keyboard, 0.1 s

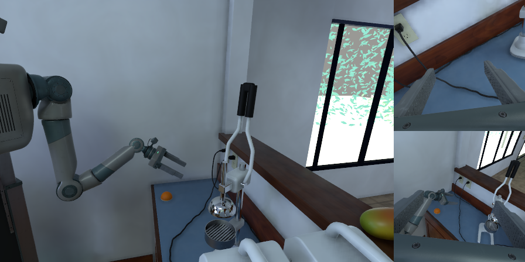R -420 -76 460, 53 36 76, 81 2 -58, 128. L -64 486 992, 87 49 -1, -10 17 -98, 89. Camera 751, 1 27 96, 100 -3 0

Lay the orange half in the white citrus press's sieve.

L> a13 f16 w13 k1 q1 j1 z3
